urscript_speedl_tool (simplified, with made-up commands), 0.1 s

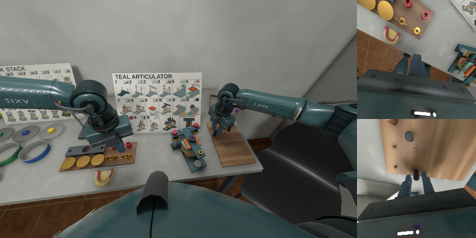R 180 483 391, 0 100 0, 46 0 -89, 27. L -192 382 232, 0 100 -1, 92 0 40, 0. Base. Head -8 46. Camera 534, 0 72 69, 100 0 0

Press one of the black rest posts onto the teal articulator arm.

right: speedl(in_tool([0.000, -0.002, 0.039, 0.00, 0.00, 0.00]), a=5)
right: rq_move(192)
left: speedl(in_tool([0.000, 0.000, 0.000, 0.00, 0.00, 0.00]), a=5)
left: rq_move(255)
set_base([0.000, 0.000, 0.00])
set_head([0.00, 0.00])
